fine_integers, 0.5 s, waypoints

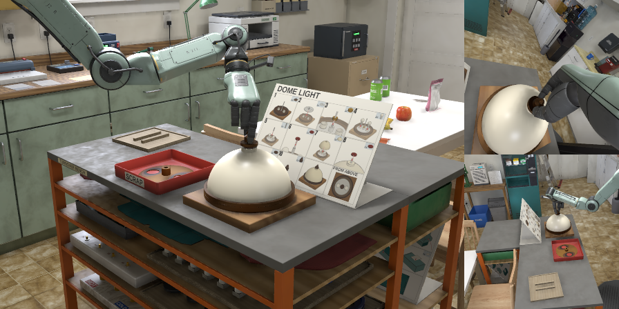R 652 -157 200, 1 0 -100, -23 -97 0, 13, tips 20 34 149, 21 77 150, 8 54 76, -13 51 67. Base. Camera 148 -1456 606, 32 90 -31, 94 -33 -1
65157,-15686,19993,31188,-3614,91,1252,1959,3409,14921,2098,7704,14965,820,5439,7582,-1340,5139,6744,0,0,0

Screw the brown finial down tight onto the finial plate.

65197,-15701,19900,31208,-3600,27,2402,1953,2658,14853,1982,8456,14965,821,5386,8477,-1334,4926,7657,3,0,3
